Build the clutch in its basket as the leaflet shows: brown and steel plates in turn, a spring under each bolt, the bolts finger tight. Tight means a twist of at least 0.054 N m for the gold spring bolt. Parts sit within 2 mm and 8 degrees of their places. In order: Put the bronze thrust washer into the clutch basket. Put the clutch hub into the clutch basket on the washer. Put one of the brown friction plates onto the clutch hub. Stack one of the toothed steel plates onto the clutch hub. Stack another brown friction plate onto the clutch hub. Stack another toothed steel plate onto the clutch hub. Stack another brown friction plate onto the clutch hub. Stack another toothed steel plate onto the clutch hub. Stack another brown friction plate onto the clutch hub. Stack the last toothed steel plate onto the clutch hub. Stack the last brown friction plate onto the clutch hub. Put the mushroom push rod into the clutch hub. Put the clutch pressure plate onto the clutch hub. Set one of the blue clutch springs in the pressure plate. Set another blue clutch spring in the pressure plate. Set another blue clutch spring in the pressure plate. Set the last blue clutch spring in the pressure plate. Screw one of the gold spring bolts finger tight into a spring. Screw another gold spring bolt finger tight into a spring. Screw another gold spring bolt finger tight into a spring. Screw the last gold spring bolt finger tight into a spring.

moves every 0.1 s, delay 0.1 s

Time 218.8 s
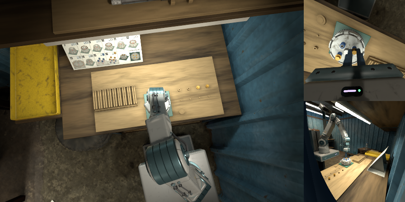C579 R504754294500600498419498442017e509630239

R500501500
R499500500500483501500
R500499500500461501500
R501499500500447502500
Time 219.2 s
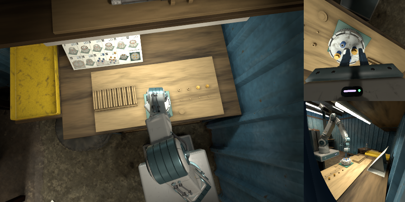C579 R504755294500600498430498429024e509630239

R500499500499443502500
R500499500499443501500
R500500500499443501500
R500500500499443502500
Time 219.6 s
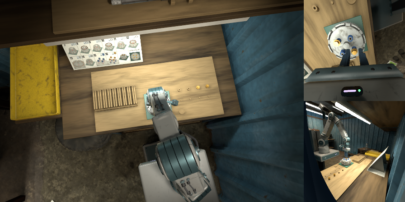C579 R504754294500600498505498400024e515628241

R500500500499442502500
R500500500500442502500
R500500500500443502500
R500500500499443502500
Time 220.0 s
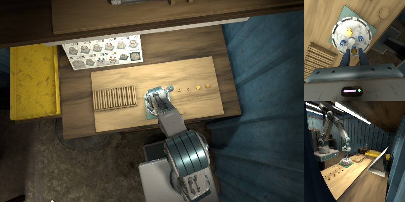C579 R504754294500600498578499437024e521628244

R500500500499443501500
R500500500500443501500
R500500500500443502500
R501500500499443502500
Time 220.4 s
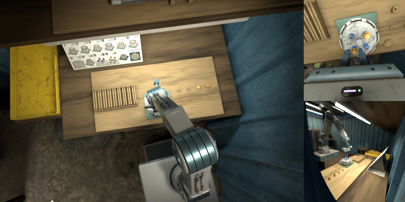C579 R504754294500600498599500516024e526628246

R500500500499443501500
R500500500500443501500
R500499500500443502500
R500500500500443502500
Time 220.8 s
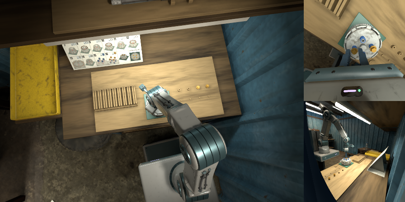C579 R504754294500600498555502584024e531628248

R500500500500443502500
R500500500500442502500
R500500500500442501500
R500500500500443501500
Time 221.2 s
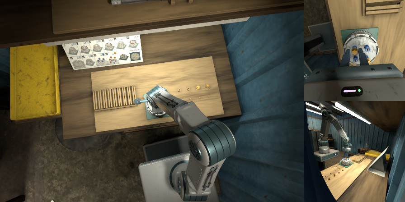C579 R504754294500600498474502596024e537629250

R500500500500443502500
R500500500500443502500
R501500500500443502500
R500500500500443501500
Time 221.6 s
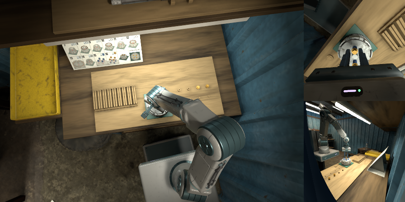C579 R504754294500600498411501545024e544630253

R500500500500443501500
R500500500500443502500
R500500500500444502500
R500500500500460501500
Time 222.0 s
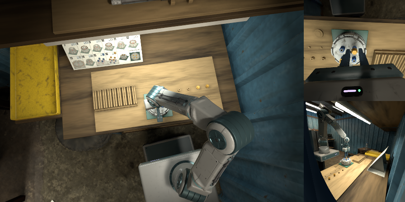C579 R504754294500600498407499464024e552633257

R500500500500482501500
hold
R500500500500500500500
hold
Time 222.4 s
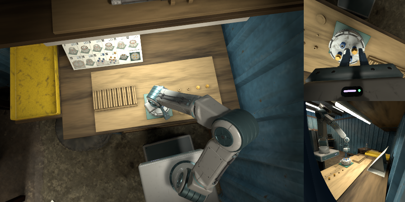C579 R504755294500600498419499441024e556635259

R500500500500500500485
hold
R500500500500501500500
R500500500500514499500
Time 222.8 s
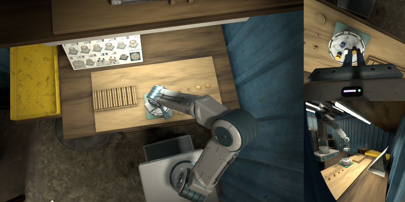C579 R504755294500600498419499441012e556635259

R500500500500532499500
R501501500500544499500
R501501499500547499500
R501502499500547498500
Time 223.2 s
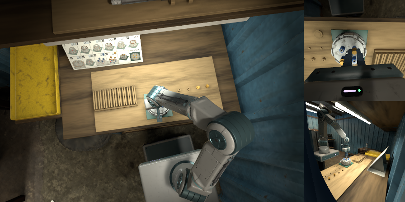C579 R504755294500600498401499485012e552633257

R501502499499547498500
R501501500499548499500
R501501500500548499500
R501501499500547498500
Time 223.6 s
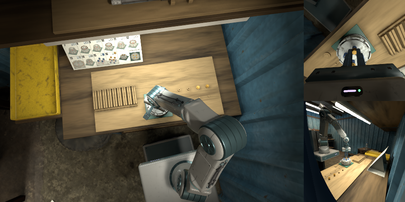C579 R504754294499600498414500552012e545631254

R501501499500547498500
R501501500499547499500
R501501500499547499500
R501501500500547498500
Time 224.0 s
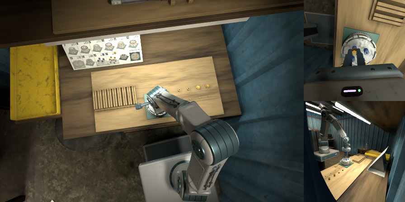C579 R504754294499600498475501597012e538629250

R501501499500547498500
R501501499500547498500
R501501500500547498500
R501501500500547498500
